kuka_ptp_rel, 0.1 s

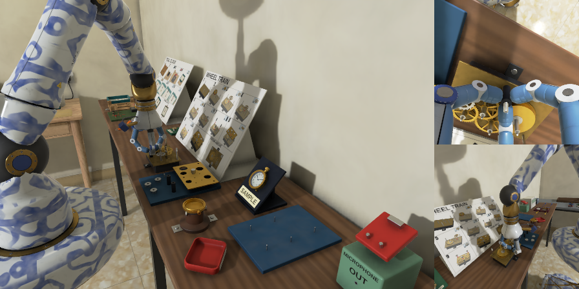R joints -20 28 29 112 -19 45 -26, 366 289 908, 0 -1 -100, 6 100 -1, 11, tips 0 -14 133, 12 6 132, -12 5 132. Torso joints 523. Base. Camera 189 -604 1303, 39 84 -38, 90 -43 -1

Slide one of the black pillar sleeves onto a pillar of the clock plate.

GRIP(21.4)
SET_thumb({thumb_x 0.0, thumb_y -1.7, thumb_z 0.0})
SET_index({index_x 1.5, index_y 1.3, index_z 0.0})
SET_middle({middle_x -1.5, middle_y 1.3, middle_z 0.0})
